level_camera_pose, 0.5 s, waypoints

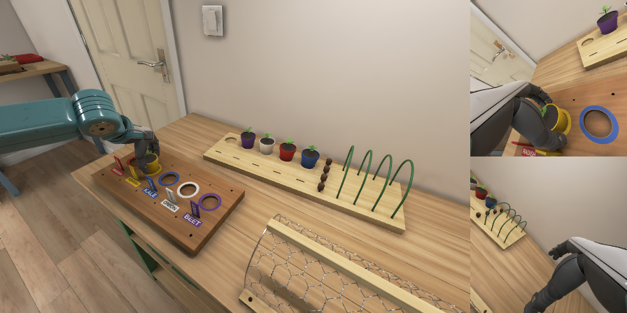R 446 180 103, 0 100 0, 46 0 89, 96, tips 15 -12 123, 21 106 124, 4 106 125. L -246 359 449, 1 100 -1, 3 -1 -100, 65, tips 15 -7 124, 24 -86 125, 6 -87 126. Base. Head 27 37. Camera 419, 0 61 79, 100 0 0
R611545276500600500546500589096t500500500i500500500m500500500 L439590362501600499503499400065t500500500i500500500m500500500 B500500500 E500500

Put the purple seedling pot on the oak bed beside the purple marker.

L440576363501600500500500400065 E499500
